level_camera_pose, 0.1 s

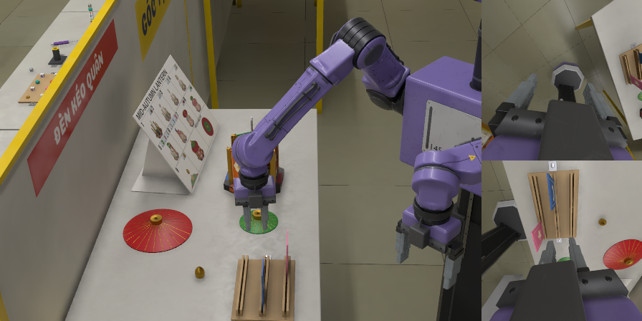R -14 1055 1369, 0 100 1, -100 0 -5, 29. L 305 912 1027, 0 100 0, -69 0 73, 94. Base. Camera 1239, -3 54 84, 100 5 0
R497764592500600501400500495029 L576728507500600500431500573094 B500500500

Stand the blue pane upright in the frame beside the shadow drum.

R498766575500600500400500506029
